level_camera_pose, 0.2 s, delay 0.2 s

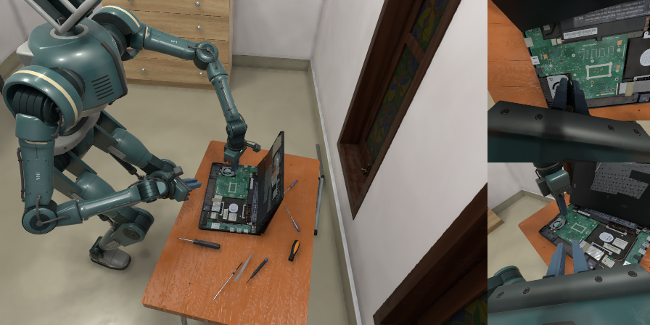R -128 936 810, 64 48 60, 69 0 -73, 14. L 14 1004 960, 1 100 0, -45 1 -89, 9. Base. Camera 1069, 4 71 70, 100 -5 0
R468734453564548560569500427014 L504751490501600500455501411009 B500500500

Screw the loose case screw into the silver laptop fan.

L503749490501600500422501437000
